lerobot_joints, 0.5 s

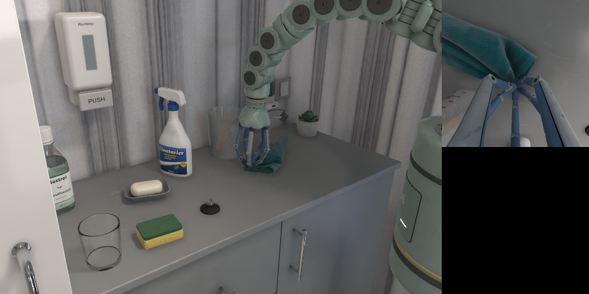R joints 42 24 -10 14 7 16 -81, 530 -295 21, 5 -5 -100, 59 81 -1, 2, tips 0 -4 189, 6 -2 192, 6 8 192, -5 7 191, -5 -2 191. Torso joints 250. Camera 354 778 535, 23 -89 -39, -97 -25 0
{"j1.pos": 42.4, "j2.pos": 23.6, "j3.pos": -10.1, "j4.pos": 14.1, "j5.pos": 6.8, "j6.pos": 16.0, "j7.pos": -81.4, "grip.pos": 1, "thumb_x.pos": 0.0, "thumb_y.pos": -4.0, "thumb_z.pos": 188.7, "index_x.pos": 6.1, "index_y.pos": -2.0, "index_z.pos": 191.7, "middle_x.pos": 5.6, "middle_y.pos": 7.8, "middle_z.pos": 192.0, "ring_x.pos": -4.7, "ring_y.pos": 6.5, "ring_z.pos": 191.5, "little_x.pos": -5.0, "little_y.pos": -1.6, "little_z.pos": 190.9, "t1.pos": 249.6}

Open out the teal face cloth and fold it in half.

{"j1.pos": 42.4, "j2.pos": 23.5, "j3.pos": -10.1, "j4.pos": 14.2, "j5.pos": 6.8, "j6.pos": 16.0, "j7.pos": -81.4, "grip.pos": 0, "thumb_x.pos": 0.0, "thumb_y.pos": -12.7, "thumb_z.pos": 190.2, "index_x.pos": 10.2, "index_y.pos": -3.0, "index_z.pos": 189.7, "middle_x.pos": 6.2, "middle_y.pos": 8.9, "middle_z.pos": 190.0, "ring_x.pos": -6.3, "ring_y.pos": 8.6, "ring_z.pos": 189.5, "little_x.pos": -10.1, "little_y.pos": -3.7, "little_z.pos": 189.9, "t1.pos": 249.5}
